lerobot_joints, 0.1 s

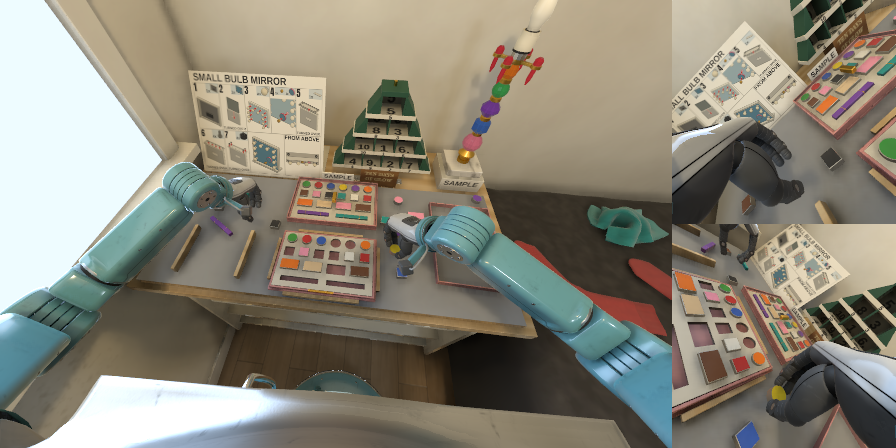R joints 36 35 -49 121 25 -79 35, 448 -116 834, -1 -1 -100, 91 41 -1, 20, tips 16 29 124, 21 64 125, 4 64 125. L joints 33 40 -31 107 28 -72 32, 537 257 835, 2 0 -100, -100 7 -2, 33, tips 15 -23 124, 21 -70 125, 4 -71 125. Torso joints 285. Base. Head 4 54. Camera 150 5 1330, 59 4 -81, 7 -100 0
{"right_j1.pos": 35.8, "right_j2.pos": 34.9, "right_j3.pos": -48.7, "right_j4.pos": 121.5, "right_j5.pos": 24.7, "right_j6.pos": -78.5, "right_j7.pos": 34.9, "right_grip.pos": 21, "right_thumb_x.pos": 15.5, "right_thumb_y.pos": 29.0, "right_thumb_z.pos": 124.2, "right_index_x.pos": 21.3, "right_index_y.pos": 63.9, "right_index_z.pos": 125.3, "right_middle_x.pos": 3.7, "right_middle_y.pos": 63.6, "right_middle_z.pos": 125.4, "left_j1.pos": 33.0, "left_j2.pos": 39.7, "left_j3.pos": -30.8, "left_j4.pos": 106.6, "left_j5.pos": 28.0, "left_j6.pos": -72.2, "left_j7.pos": 31.6, "left_grip.pos": 34, "left_thumb_x.pos": 15.2, "left_thumb_y.pos": -22.6, "left_thumb_z.pos": 124.3, "left_index_x.pos": 21.1, "left_index_y.pos": -70.4, "left_index_z.pos": 125.1, "left_middle_x.pos": 4.0, "left_middle_y.pos": -70.6, "left_middle_z.pos": 125.2, "t1.pos": 284.9, "forward.pos": 0.0, "left.pos": 0.0, "turn_left.pos": 0.0, "pan.pos": 4.1, "tilt.pos": 54.0}

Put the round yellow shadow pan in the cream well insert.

{"right_j1.pos": 41.5, "right_j2.pos": 21.4, "right_j3.pos": -54.2, "right_j4.pos": 111.7, "right_j5.pos": 20.5, "right_j6.pos": -83.5, "right_j7.pos": 34.9, "right_grip.pos": 5, "right_thumb_x.pos": 16.5, "right_thumb_y.pos": 41.6, "right_thumb_z.pos": 120.3, "right_index_x.pos": 20.2, "right_index_y.pos": 55.1, "right_index_z.pos": 122.4, "right_middle_x.pos": 3.8, "right_middle_y.pos": 57.8, "right_middle_z.pos": 123.3, "left_j1.pos": 39.4, "left_j2.pos": 39.6, "left_j3.pos": -30.2, "left_j4.pos": 91.1, "left_j5.pos": 35.5, "left_j6.pos": -64.6, "left_j7.pos": 20.4, "left_grip.pos": 34, "left_thumb_x.pos": 15.2, "left_thumb_y.pos": -22.7, "left_thumb_z.pos": 124.3, "left_index_x.pos": 21.1, "left_index_y.pos": -70.3, "left_index_z.pos": 125.1, "left_middle_x.pos": 4.0, "left_middle_y.pos": -70.6, "left_middle_z.pos": 125.1, "t1.pos": 284.9, "forward.pos": -0.1, "left.pos": 0.0, "turn_left.pos": 0.0, "pan.pos": 4.2, "tilt.pos": 53.9}
